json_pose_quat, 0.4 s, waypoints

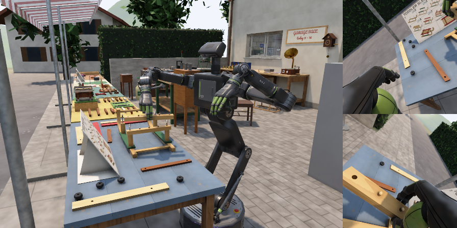R 572 9 230, 2 2 -100, 49 87 2, 26, tips 15 26 124, 23 67 125, 6 67 125, -10 43 56, -22 41 51. L 382 384 312, 0 0 -100, -100 9 0, 96, tips 15 12 123, 21 -106 124, 4 -106 125, -13 -107 122, -28 -104 102. Base. Camera 1252 1145 592, -58 -78 -25, -80 60 0
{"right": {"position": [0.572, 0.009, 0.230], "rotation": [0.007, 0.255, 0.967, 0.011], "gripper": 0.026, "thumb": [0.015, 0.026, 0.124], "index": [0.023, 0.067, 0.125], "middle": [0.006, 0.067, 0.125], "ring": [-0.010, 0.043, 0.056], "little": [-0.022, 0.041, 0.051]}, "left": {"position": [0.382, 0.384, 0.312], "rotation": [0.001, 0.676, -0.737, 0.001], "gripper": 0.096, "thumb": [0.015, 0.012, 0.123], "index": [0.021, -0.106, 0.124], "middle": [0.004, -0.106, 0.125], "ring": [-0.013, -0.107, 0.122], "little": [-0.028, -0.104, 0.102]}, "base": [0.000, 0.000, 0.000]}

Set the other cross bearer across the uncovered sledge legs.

{"right": {"position": [0.527, -0.125, 0.235], "rotation": [0.006, 0.202, 0.979, 0.009], "gripper": 0.011, "thumb": [0.018, 0.053, 0.115], "index": [0.022, 0.054, 0.121], "middle": [0.005, 0.053, 0.119], "ring": [-0.010, 0.042, 0.056], "little": [-0.021, 0.041, 0.051]}, "left": {"position": [0.383, 0.384, 0.311], "rotation": [0.002, 0.676, -0.737, 0.001]}}
